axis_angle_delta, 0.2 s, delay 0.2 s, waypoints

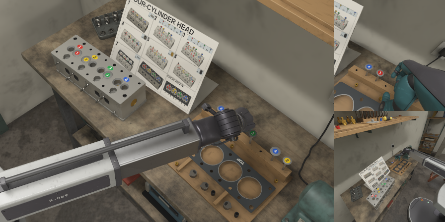R 824 -9 137, -3 22 -98, 98 19 1, 22, tips 16 19 106, 17 77 105, 6 36 86, -9 31 78, -18 33 70. Base. Camera 266 -555 1274, 29 51 -81, 87 -50 0

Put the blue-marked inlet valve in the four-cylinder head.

position: 2.8 -4.8 -0.1; rotation: -0.79 -0.23 -0.56 0.9; thumb: 0.0 0.0 0.0; index: 0.0 0.0 0.0; middle: 0.0 0.0 0.0; ring: 0.0 0.0 0.0; little: 0.0 0.0 0.0
base: 0.0 0.0 0.0
